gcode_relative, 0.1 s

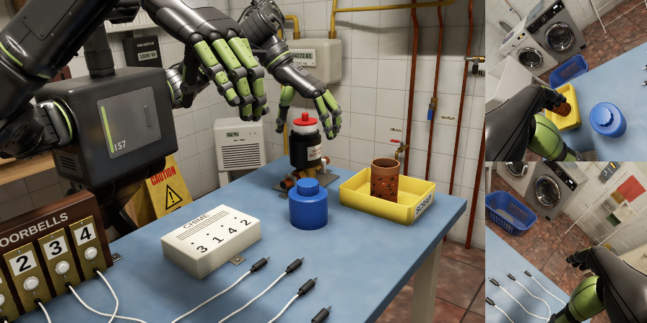R 578 -202 321, 0 0 -100, 100 0 0, 96, tips 15 -12 123, 21 106 124, 4 106 125, -13 107 122, -28 104 102. L 521 110 183, -1 0 -100, -99 -10 1, 96, tips 15 9 124, 21 -102 125, 4 -103 126, -12 -103 122, -28 -102 103. Base. Camera 888 -551 430, -58 72 -38, 80 60 -9

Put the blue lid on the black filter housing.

T1 G91 G1 X-0.1 Y-0.5 Z0.0
T2 G91 G1 X6.8 Y-12.5 Z-13.6 A0.1 B-0.2 C0.4 S96.0
